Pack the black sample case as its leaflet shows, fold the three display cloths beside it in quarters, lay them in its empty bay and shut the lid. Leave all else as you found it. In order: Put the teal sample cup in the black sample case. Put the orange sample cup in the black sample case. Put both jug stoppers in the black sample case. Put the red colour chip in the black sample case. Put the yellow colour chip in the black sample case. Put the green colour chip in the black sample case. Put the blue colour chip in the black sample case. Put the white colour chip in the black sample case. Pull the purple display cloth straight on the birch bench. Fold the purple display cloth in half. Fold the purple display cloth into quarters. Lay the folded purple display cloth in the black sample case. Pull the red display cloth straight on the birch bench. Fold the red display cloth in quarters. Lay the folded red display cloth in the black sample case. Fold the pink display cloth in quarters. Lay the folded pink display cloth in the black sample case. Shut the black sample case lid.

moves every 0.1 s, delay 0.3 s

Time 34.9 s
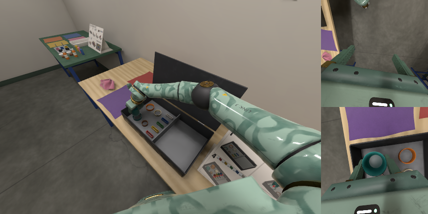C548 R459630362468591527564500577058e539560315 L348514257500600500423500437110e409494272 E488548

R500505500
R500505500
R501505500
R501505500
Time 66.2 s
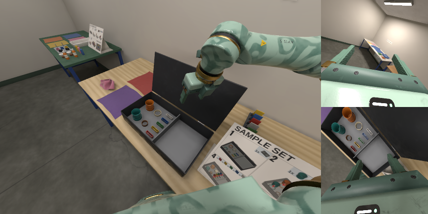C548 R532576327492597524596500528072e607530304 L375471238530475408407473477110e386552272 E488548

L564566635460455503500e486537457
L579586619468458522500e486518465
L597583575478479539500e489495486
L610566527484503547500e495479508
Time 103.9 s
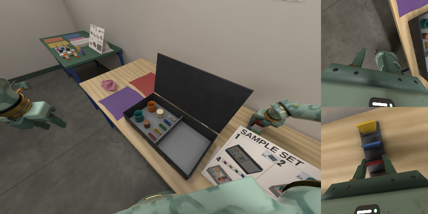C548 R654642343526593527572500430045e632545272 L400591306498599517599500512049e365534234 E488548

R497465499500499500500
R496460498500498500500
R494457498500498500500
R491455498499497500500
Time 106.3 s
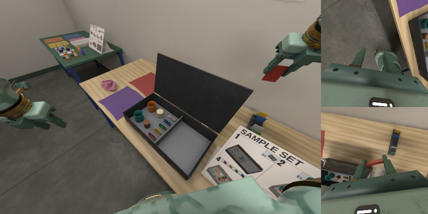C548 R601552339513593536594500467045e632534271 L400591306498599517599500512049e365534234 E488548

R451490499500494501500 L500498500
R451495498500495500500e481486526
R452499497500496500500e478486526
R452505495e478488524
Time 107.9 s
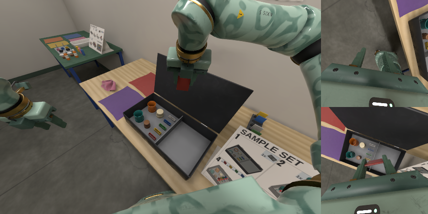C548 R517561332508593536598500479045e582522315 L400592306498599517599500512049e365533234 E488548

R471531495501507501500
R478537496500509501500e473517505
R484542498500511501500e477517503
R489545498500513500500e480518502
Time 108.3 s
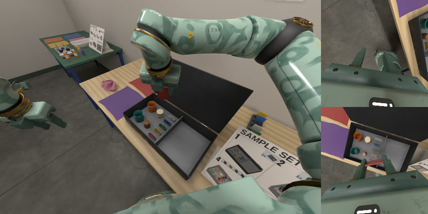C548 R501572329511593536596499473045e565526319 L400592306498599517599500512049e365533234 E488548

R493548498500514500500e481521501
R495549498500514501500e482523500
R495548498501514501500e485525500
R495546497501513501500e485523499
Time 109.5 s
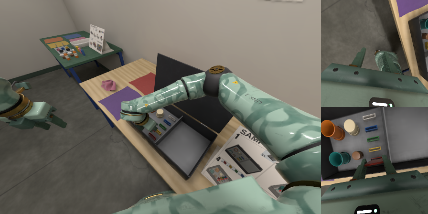C548 R490627326526593527573500432045e543552318 L400592306498599517599500512049e365533234 E488548

R500506499e497498499
hold
R500500500
hold
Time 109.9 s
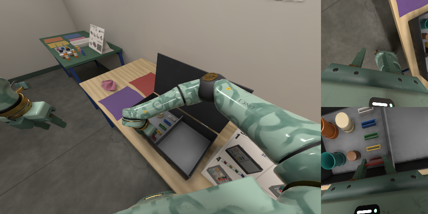C548 R490634325526593527572500431045e541554317 L400591306498599517599500512049e365533234 E488548

hold
hold
R500501500
R500503500
R500505500
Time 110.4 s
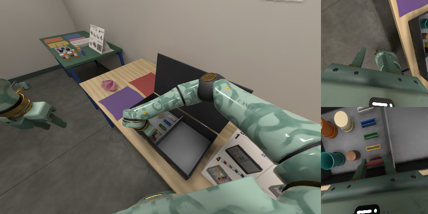C548 R490634326526593527572500431045e541554317 L400592306498599517599500512049e365533234 E488548

R500505500
R500505500
R500505500
R500505500
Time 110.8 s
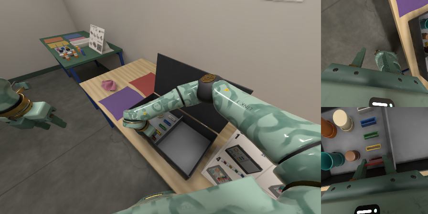C548 R490636326526593527572499431045e541555317 L400592306498599517599500512049e365533234 E488548

R500505500
R500505499
R500505499
R500505500
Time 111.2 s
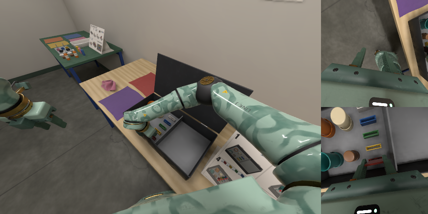C548 R490639326526593527572500431045e540557316 L400592306498599517599500512049e365533234 E488548

R500505500
R500505500
R500505499
R500505499
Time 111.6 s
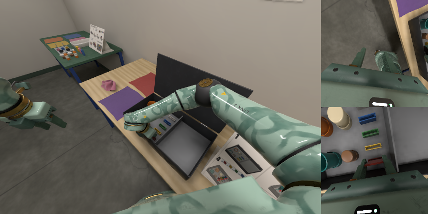C548 R490641326526593527572499431045e540559316 L400592306498599517599500512049e365533234 E488548

R500505500
R500504500
R500504500
R500505500
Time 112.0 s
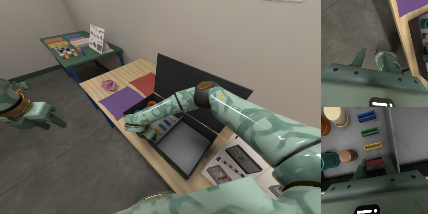C548 R489643326526593527572499431045e539560315 L400592306498599517599500512049e365533234 E488548

R500505500
R500504500
R500500500
hold
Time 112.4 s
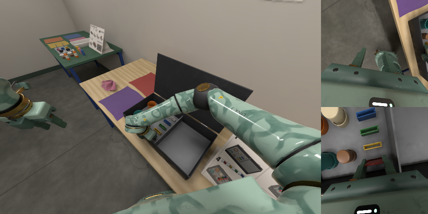C548 R489645326526593527572500430045e539562315 L400592307498599517599500512049e365533234 E488548

hold
hold
hold
hold
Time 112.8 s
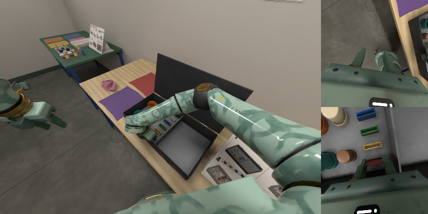C548 R489645326526593527572500431045e539561315 L400592306498599517599500512049e365533234 E488548

R500500500500500500514
hold
hold
hold
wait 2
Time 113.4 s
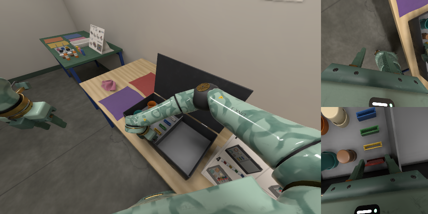C548 R489645326526593527572499431059e539562315 L400592306498599517599500512049e365533234 E488548

R501497499
R501494499
R501490499
R501486500
R501480501501500500500
R501474501
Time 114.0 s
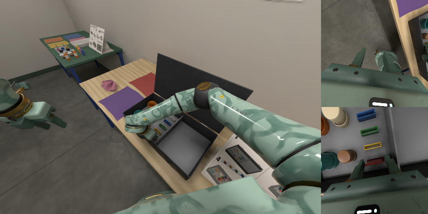C548 R490643326526593527572500431059e540560315 L400592306498599517599500512049e365533234 E488548

R501467501502498499500
R503461502502497498500
R504457503503496497500
R504454504503494497500
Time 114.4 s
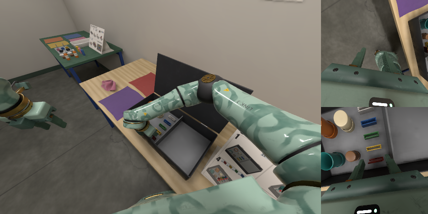C548 R490632326526592529573501432059e541552317 L400592306498599517599500512049e365533234 E488548

R505451504503492497500
R506449504503490497500
R507449503502488498500
R507449502501487499500
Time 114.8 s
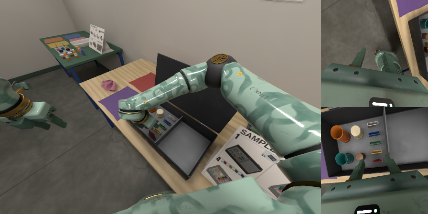C548 R492612328526590535579501439059e544537319 L400592306498599517599500512049e365533234 E488548

R509449501500486499500
R510451501500486499500
R514455502500488499500
R519459503500489499500
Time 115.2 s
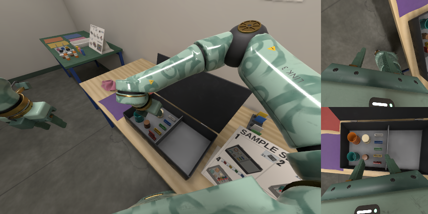C548 R495590329520588542589501455059e552520318 L400592306498599517599500512049e365533234 E488548

R526465504500491500500
R532470505500494500500
R539475506500496500500
R544480507
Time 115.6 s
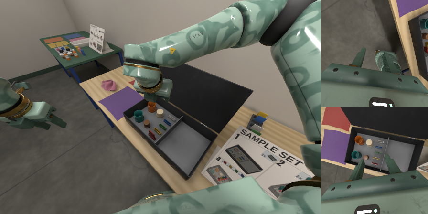C548 R503572330513588545596501471059e566509314 L400592306498599517599500512049e365533234 E488548

R547483507500499499500
R549484507
R549484508
R549484508499500500500
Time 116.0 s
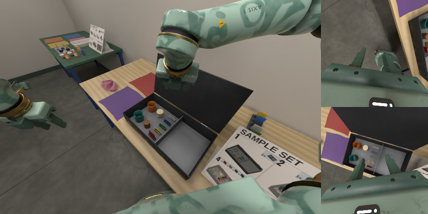C548 R521563332510588546597501476059e587505307 L400592306498599517599500512049e365533234 E488548

R549485508500499500500
R550485508500499499500
R550485507
R550486507
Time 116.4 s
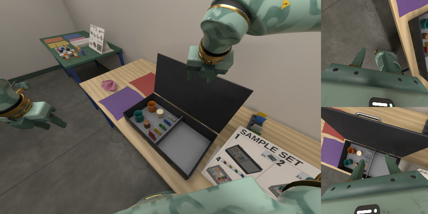C548 R542556336509588546597501478059e607508296 L400592306498599517599500512049e365533234 E488548

R550489507
R550494506500502499500
R550499504500504499500
R550503503500505499500
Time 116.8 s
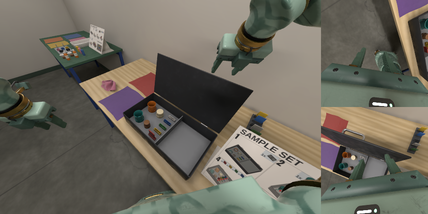C548 R563551339509588546598501479059e622515283 L400592306498599517599500512049e365533234 E488548

R551508502500506499500
R551513501500507499500
R551515500500508499500
R552516500500508499500
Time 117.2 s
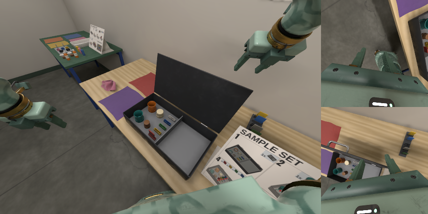C548 R584552340512588546596501473059e631526272 L400592306498599517599500512049e365533234 E488548

R552516500499508499500
R552516500499508499500
R551516500500508499500
R551517500500508499500
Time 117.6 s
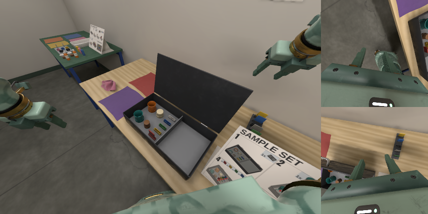C548 R606558340516588544593501463059e636539262 L400592306498599517599500512049e365533234 E488548

R549519501500508499500
R547521503500508499500
R544525505500508499500
R540529507500507499500
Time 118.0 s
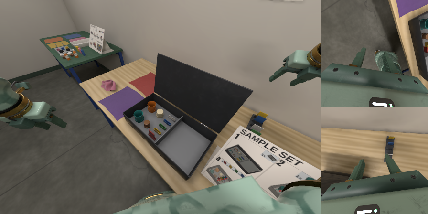C548 R627566340521588542589501454059e637547255 L400592306498599517599500512049e365533234 E488548

R536534510500507499500
R532537513500507499500
R530539514500506499500e500492507
R529540514501506499500e501485510
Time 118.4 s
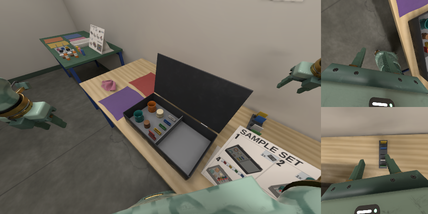C548 R644578343525589539584501445059e637550253 L400592306498599517599500512049e365533234 E488548

R529541515501506500500e498485515
R528542515500506500500e496487522
R527540515501506499500
R525540513501505499500
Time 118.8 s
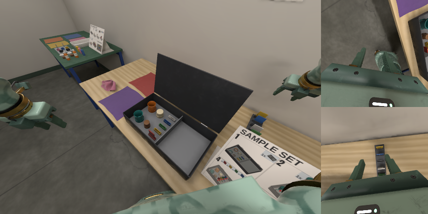C548 R656595350528589537579501438059e637545257 L400592306498599517599500512049e365533234 E488548

R521539512501505499500e489498531
R517538510500504499500
R513535508
R509529506501501499500e489511521
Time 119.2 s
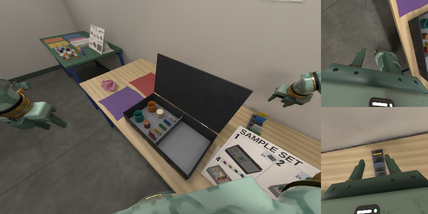C548 R666613356531589535573501432059e633541270 L400591306498599517599500512049e365533234 E488548

R505524502
R503520500500501500500
R501514501
R500508501
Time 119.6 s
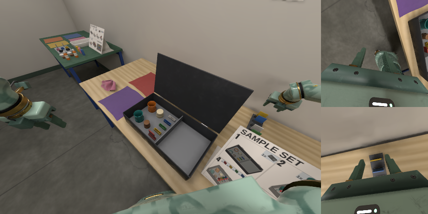C548 R670626358532588534572501430059e629545279 L400592307498599517599500512049e365533234 E488548

R500503500
hold
hold
R500500500
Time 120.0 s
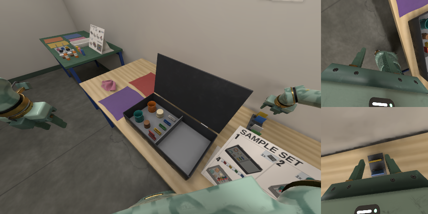C548 R671630358532588534572501430059e627547282 L400592306498599517599500512049e365533234 E488548

hold
R500502500
R500504500
R500508501
R501512501
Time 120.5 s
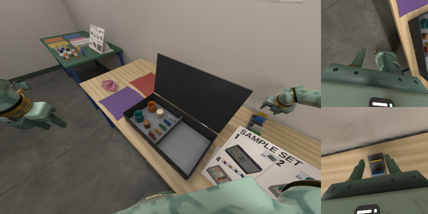C548 R671630359532588534571501430059e627547282 L400592307498599517599500512049e365533234 E488548

R500515501500499499500
R500516501
R500515501
R500514500
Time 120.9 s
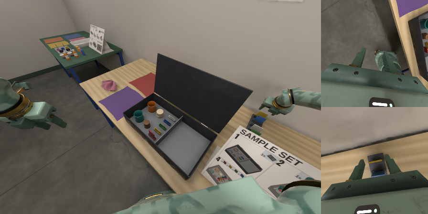C548 R671635359532588534572500430059e625551285 L400592307498599517599500512049e365533234 E488548

R500513500
R500510500
R500507500
R500504499
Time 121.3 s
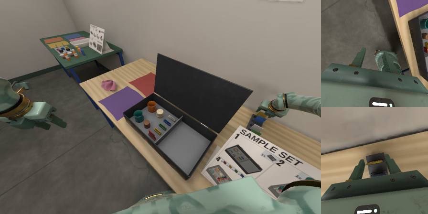C548 R671641359533588534572500431059e622556288 L400592307498599517599500512049e365533234 E488548

R500502499
hold
hold
R500499500500500500494
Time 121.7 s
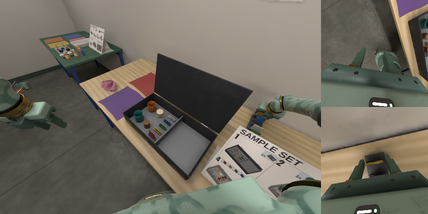C548 R671644359533588534572500431059e621558288 L400592307498599517599500512049e365533234 E488548

hold
R500500500500500500494
hold
R500500500500500500494
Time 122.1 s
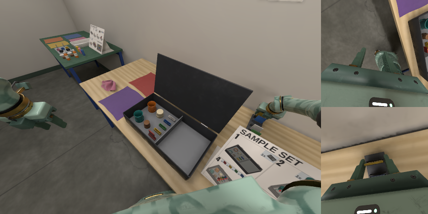C548 R671644359533588534572500431053e621558288 L400592307498599517599500512049e365533234 E488548

hold
hold
R500499499
R500499499500500500494
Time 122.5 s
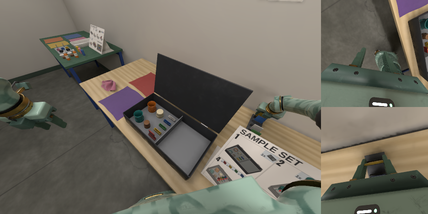C548 R671645360533588534572500431045e620558289 L400592307498599517599500512049e365533234 E488548

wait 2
R500498500
R500496500
R500492500
R500488500
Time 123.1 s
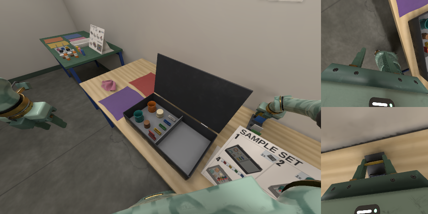C548 R671644359533588534572500431045e621558288 L400592307498599517599500512049e365533234 E488548

R500482499
R500476498
R499470498
R497466497
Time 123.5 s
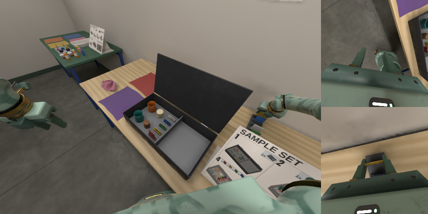C548 R671640359533588534572500431045e623553287 L400592307498599517599500512049e365533234 E488548

R493462495500499500500
R489459493500498500500
R486458491500497501500
R482458489499497501500
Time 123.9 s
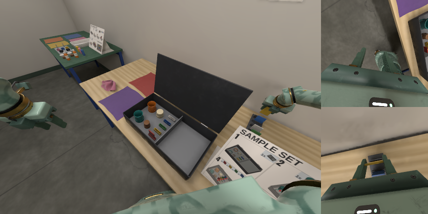C548 R670627359533588534572500431045e629545278 L400592307498599517599500512049e365533234 E488548

R479458487499496501500
R476457486500495500500
R475458485500495500500
R475458485499495501500
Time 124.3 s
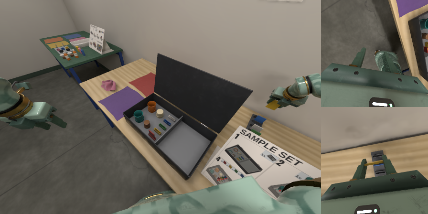C548 R663609355531588536575500434045e635542264 L400592307498599517599500512049e365533234 E488548

R475458486499495501500
R475458486499494501500
R474459485499494500500
R473459486499495500500
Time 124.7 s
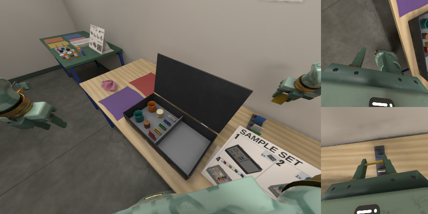C548 R653590348528588538580500440045e637543254 L400592307498599517599500512049e365533234 E488548

R470462488499495501500
R467466490499494501500
R463470493499493501500e500498508
R459474496499493501500e499497513
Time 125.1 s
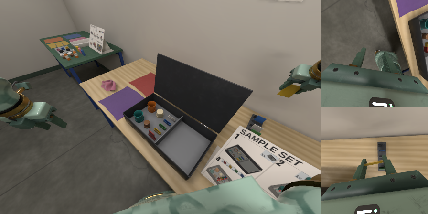C548 R641573342526588540584500446045e638542251 L400592307498599517599500512049e365533234 E488548

R455478499499492500500e497494516
R452481501499492500500e496491521
R450483501500492501500
R449484501500492501500
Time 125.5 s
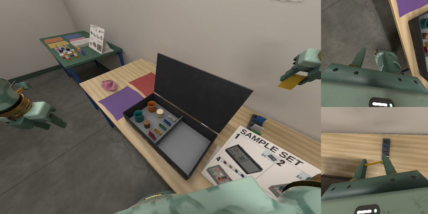C548 R625560339521588542589500454045e637540255 L400591306498599517599500512049e365533234 E488548

R449485502499492500500
R448485502499492500500
R449485502499492501500e486483529
R450485501500492501500
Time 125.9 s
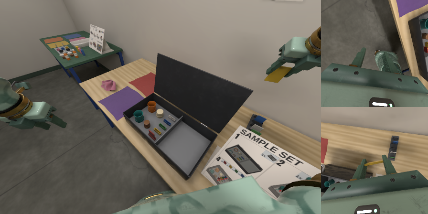C548 R605553339517588545594500465045e634536266 L400592306498599517599500512049e365533234 E488548

R450487500500493500500
R450492500500494500500
R451498500500495501500
R451504499
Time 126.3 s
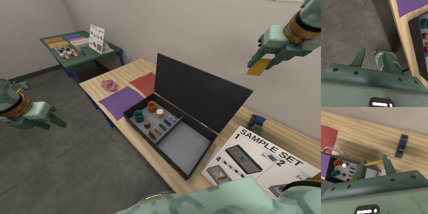C548 R583546340512588546597500475045e628528279 L400592306498599517599500512049e365533234 E488548

R452509498500498501500
R452513498
R453516497500500500500
R453518497500501500500
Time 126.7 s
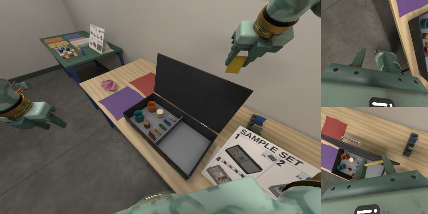C548 R562546340509588546598500480045e618524292 L400592306498599517599500512049e365533234 E488548

R453519497
R453519497500501501500e460494524
R453519497e460494521
R453518496e458496519
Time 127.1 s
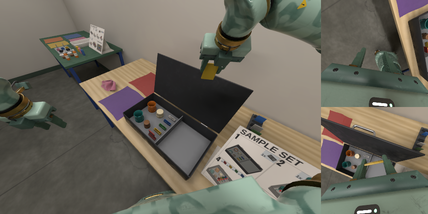C548 R541554339510588546598500480045e603523306 L400592306498599517599500512049e365533234 E488548

R455520497500501501500e456499517
R459523498500503500500e458503515
R465528498500505500500e461506512
R471532498501507501500e465507510
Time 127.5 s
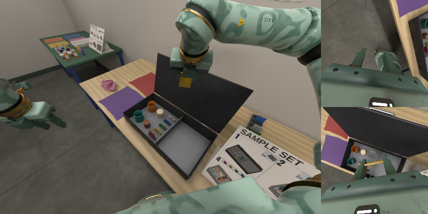C548 R521562338510588546598500479045e584520314 L400591306498599517599500512049e365533234 E488548

R478537498501509501500e470511507
R484541499500511501500e472512505
R489545499500514500500e473512504
R493548498500515500500e476520504
